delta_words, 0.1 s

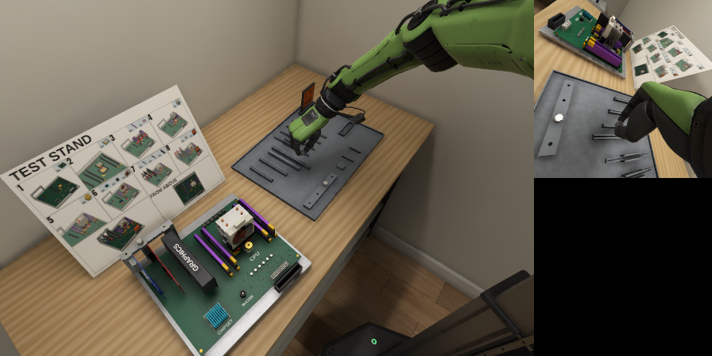R 97 648 623, -4 99 12, -91 1 -40, 3, tips 14 31 124, 16 55 126, 7 44 63, -10 42 56. Base. Camera 730, 0 78 63, 100 0 0

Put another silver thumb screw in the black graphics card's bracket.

R left 43 up 12 away 6 tipaway 2 cw 1 tipleft 2 close 3t501512496i502487495m500500500r500499501 B500500500
